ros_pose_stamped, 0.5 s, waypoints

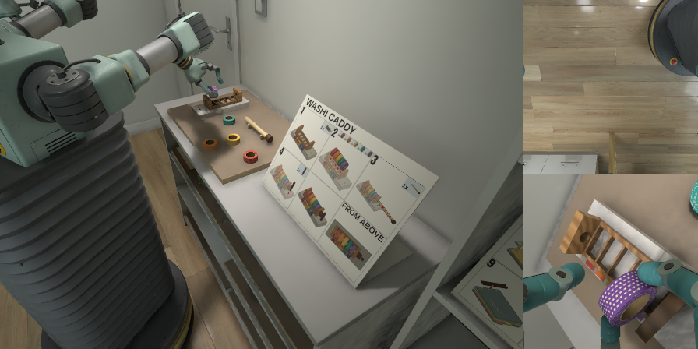R 670 -64 122, 56 -31 -77, -67 37 -64, 51, tips 0 -33 147, 29 17 147, -29 16 147. L 287 447 316, 0 0 -100, 0 -100 0, 142, tips 0 82 147, 71 -41 147, -71 -41 147. Base. Camera -273 -816 650, 67 38 -63, 49 -87 0
right_pose: {position: {x: 0.6701, y: -0.0642, z: 0.1221}, orientation: {x: -0.477, y: 0.811, z: -0.293, w: 0.172}}
right_gripper: {position: 0.0506}
right_thumb: {thumb_x: 0.0000, thumb_y: -0.0327, thumb_z: 0.1467}
right_index: {index_x: 0.0294, index_y: 0.0168, index_z: 0.1468}
right_middle: {middle_x: -0.0290, middle_y: 0.0164, middle_z: 0.1466}
left_pose: {position: {x: 0.2874, y: 0.4471, z: 0.3159}, orientation: {x: 1.000, y: 0.000, z: -0.001, w: 0.001}}
left_gripper: {position: 0.1421}
left_thumb: {thumb_x: 0.0000, thumb_y: 0.0820, thumb_z: 0.1466}
left_index: {index_x: 0.0711, index_y: -0.0410, index_z: 0.1465}
left_middle: {middle_x: -0.0711, middle_y: -0.0410, middle_z: 0.1465}
base: {forward: 0.0000, left: 0.0000, turn_left: 0.000}

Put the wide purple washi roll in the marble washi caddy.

right_pose: {position: {x: 0.6685, y: -0.0632, z: 0.1058}, orientation: {x: -0.477, y: 0.810, z: -0.293, w: 0.173}}
right_gripper: {position: 0.0355}
right_thumb: {thumb_x: 0.0000, thumb_y: -0.0329, thumb_z: 0.1467}
right_index: {index_x: 0.0162, index_y: 0.0147, index_z: 0.1436}
right_middle: {middle_x: -0.0150, middle_y: 0.0143, middle_z: 0.1425}
left_pose: {position: {x: 0.2875, y: 0.4471, z: 0.3159}, orientation: {x: 1.000, y: 0.000, z: -0.001, w: 0.000}}
base: {forward: 0.0000, left: -0.0001, turn_left: 0.000}
